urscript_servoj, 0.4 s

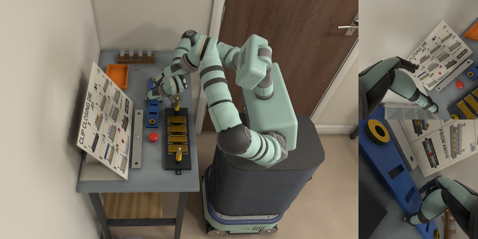R joints 84 64 -71 124 82 -118 114, 532 -210 12, -1 -35 -94, 100 -4 0, 36, tips 12 6 104, 12 73 105, 5 36 63. L joints 152 57 -79 97 142 -118 113, 465 53 391, 0 0 -100, -100 0 0, 81, tips 13 10 103, 18 -89 104, 3 -90 105. Torso joints 127. Base. Camera 511 822 1195, -7 -61 -79, -100 4 5
servoj([1.4740, 1.1116, -1.2403, 2.1583, 1.4381, -2.0682, 1.9921]) # right
rq_move(142) # right
set_thumb([0.012, 0.006, 0.104]) # right
set_index([0.012, 0.073, 0.105]) # right
set_middle([0.005, 0.036, 0.063]) # right
servoj([2.6474, 1.0007, -1.3789, 1.6913, 2.4841, -2.0631, 1.9726]) # left
rq_move(0) # left
set_thumb([0.013, 0.010, 0.103]) # left
set_index([0.018, -0.089, 0.104]) # left
set_middle([0.003, -0.090, 0.105]) # left
set_torso([0.127])
set_base([0.000, 0.000, 0.0000])

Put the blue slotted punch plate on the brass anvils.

servoj([1.4723, 1.1116, -1.2409, 2.1586, 1.4351, -2.0671, 1.9922]) # right
rq_move(199) # right
set_thumb([0.016, 0.049, 0.092]) # right
set_index([0.017, 0.029, 0.091]) # right
set_middle([0.005, 0.036, 0.057]) # right
